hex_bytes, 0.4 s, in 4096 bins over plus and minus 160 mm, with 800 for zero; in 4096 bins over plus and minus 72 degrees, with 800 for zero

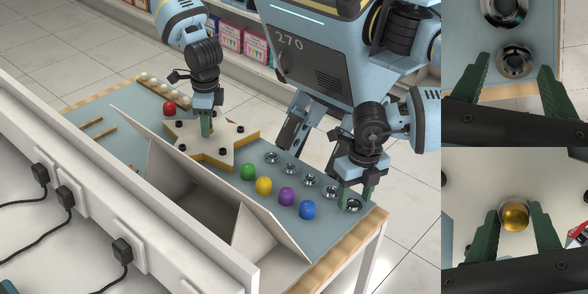R -43 747 1017, 1 100 -1, 13 0 99, 34. L 292 775 775, 0 100 -1, 92 0 38, 54. Base. Camera 809, -1 62 78, 100 1 0

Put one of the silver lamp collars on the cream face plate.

8168297167FF8017BAB1180480688B800800800813800800800
